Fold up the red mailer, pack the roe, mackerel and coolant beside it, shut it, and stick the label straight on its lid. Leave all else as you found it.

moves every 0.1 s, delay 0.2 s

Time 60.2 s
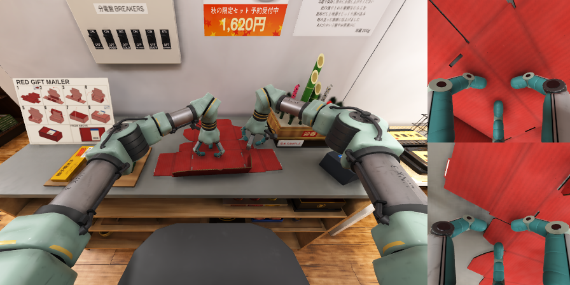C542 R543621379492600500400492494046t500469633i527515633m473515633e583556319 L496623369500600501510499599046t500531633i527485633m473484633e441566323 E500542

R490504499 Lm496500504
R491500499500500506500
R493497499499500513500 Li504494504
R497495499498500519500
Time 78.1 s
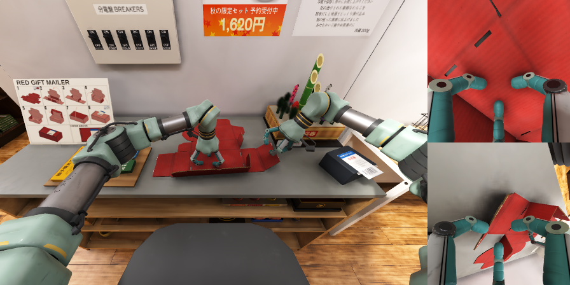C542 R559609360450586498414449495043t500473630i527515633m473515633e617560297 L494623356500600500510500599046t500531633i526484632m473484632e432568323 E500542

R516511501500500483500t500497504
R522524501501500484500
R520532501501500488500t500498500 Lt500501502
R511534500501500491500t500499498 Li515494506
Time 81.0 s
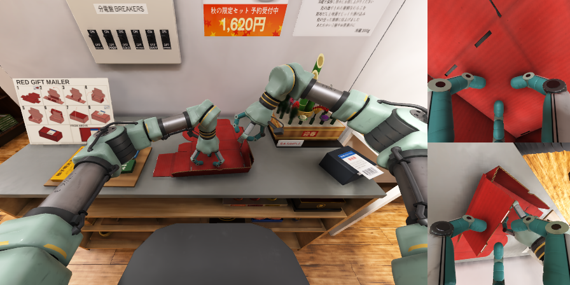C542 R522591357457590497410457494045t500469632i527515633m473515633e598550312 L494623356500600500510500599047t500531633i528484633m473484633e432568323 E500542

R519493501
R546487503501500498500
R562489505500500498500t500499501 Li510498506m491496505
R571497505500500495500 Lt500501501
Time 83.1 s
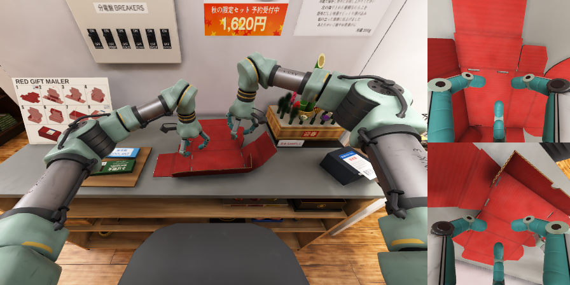C542 R519596367494600499400494493045t500469633i527515633m473515633e575539319 L474609363503600499425503566048t500531633i528484633m472484633e419562319 E500542

R488556503 L470509528498441495500t500500499e495511497
R496560500 L482525517498455496500t500500501e498521496
R500556499 L492532508499472498500t500501501
R501543498501500500500 L497526502
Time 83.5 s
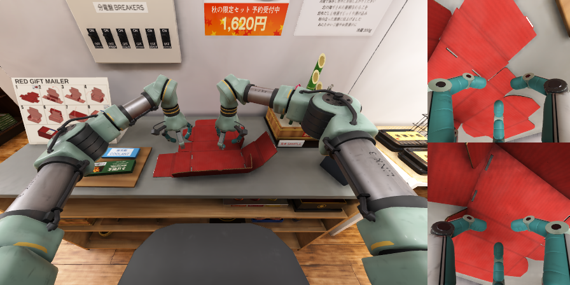C542 R513611369500600499400500493045t500469633i527515633m473515633e566545321 L464610372509600499401509511047t500530632i527484633m472484633e416563318 E500542

R501527498
R501516498
R501513498
Rm499501501
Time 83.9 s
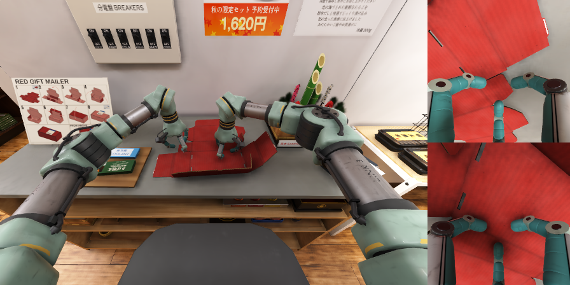C542 R513623369500600501400500493045t500469632i527515631m474515632e566555322 L462618374510599500401510493047t500531633i527484633m473484633e415570317 E500542

hold
Ri500501503
Rt500500502m499502502 L501500500
Rt500500503m499502503
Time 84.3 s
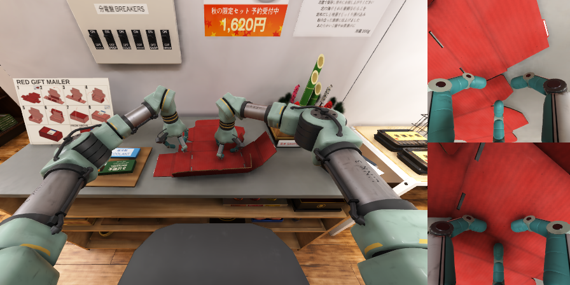C542 R513624370500600501400500493045t500469631i527515631m474515631e565556323 L462618374510599501401510493047t500531633i527484633m473484633e415570318 E500542

Ri500501504
hold
Rt500499503i500501504m498502503 L501500501
Rt500499503m498502503
Ri500501505m498503504 L501500501
Rt500499504
Ri501502505
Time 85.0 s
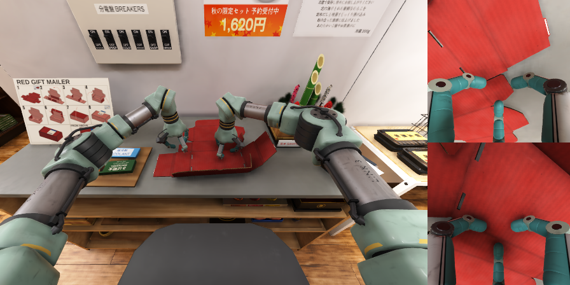C542 R513623370500600500400500493045t500469632i527515632m474515632e565555323 L463619375510599501401510493047t500531633i527484633m473484633e416570318 E500542

hold
Rm497504503
L501501500
L502506500500500502500
L504512501500500503500
Rm496504503 L504514501500500504500e508499503
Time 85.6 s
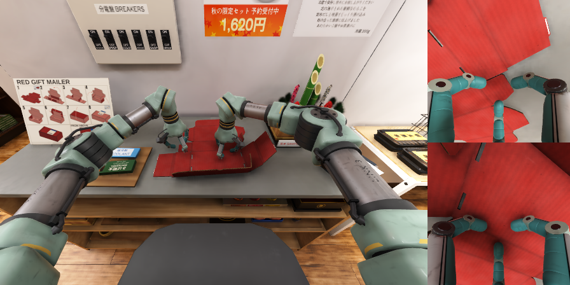C542 R513623370500600500400500493045t500470633i527515632m474515633e565555323 L463619375510599501401510493047t500531633i527484633m473484633e416571318 E500542

Rt500498503 L504513501
L506507501
Ri502503504 L509503501500500499500
L509499501500500493500
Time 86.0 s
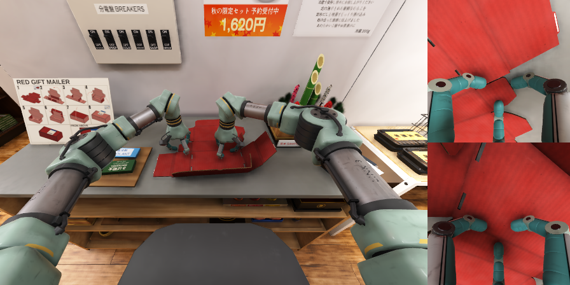C542 R513623370500600500400500493045t500470633i527515632m474515632e565555323 L464623375507600501400507493047t500531633i527484633m473484633e418571319 E500542

Rm495505503 L506497500501500486500
L503495500501500481500
Rt500497502 L501495499502500478500
L500494499501500478500t500496499
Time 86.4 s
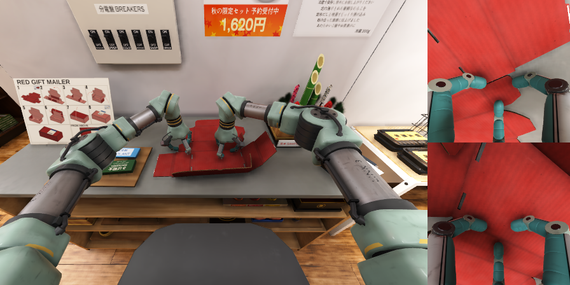C542 R513623370500600500400500493045t500470633i527515632m474515632e565555323 L466622375517599501402517493049t500534633i527484633m473484633e416573318 E500542

L500493499502500479500
L501493500501500481500t500495499
L502492500501500482500t500494499
Rm495506504 L503493500501500484500
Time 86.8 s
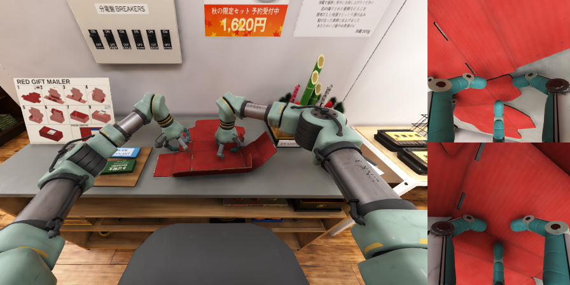C542 R513623370500600500400500493045t500469632i527515632m474515632e565555323 L466620375538592503408538493049t500534634i527484633m473484633e410578314 E500542

Ri503505505 L503492500501501487500t500493498
L504492499501501490500t500492498
Rt500498503 L506492499501501493500t500491497
Rm494506504 L507492500
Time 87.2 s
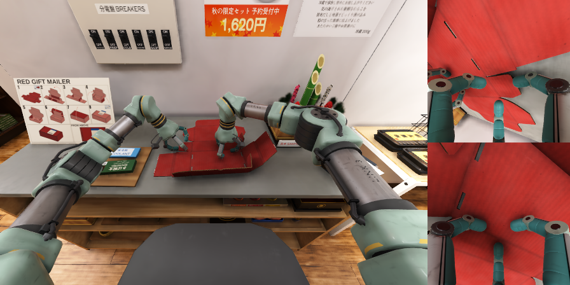C542 R513623370500600500400500493045t500469632i527515632m474515632e566555323 L466618375551586504414551494049t500534634i527484633m473484633e407581311 E500542

L509492500
Ri503506505 L510491500t500492499
Rm494506504 L512490500t500492499
Rm494506504 L514489500500501500500
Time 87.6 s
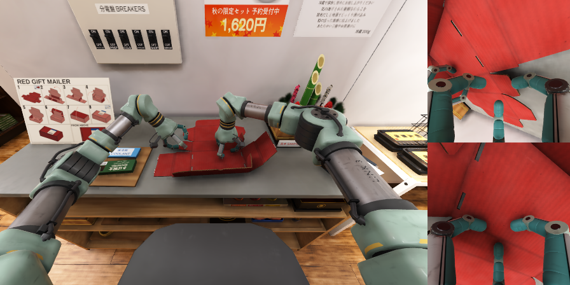C542 R514623371500600501400500493045t500469633i527515632m473515632e566555323 L466615376553585504416553494047t500531632i527484633m473484633e406581311 E500542

L516489500499501502500
L518489501499501504500t500498502
Ri504506505m494506504 L517490501499500506500t500501503
L504495500499500512500t500503505
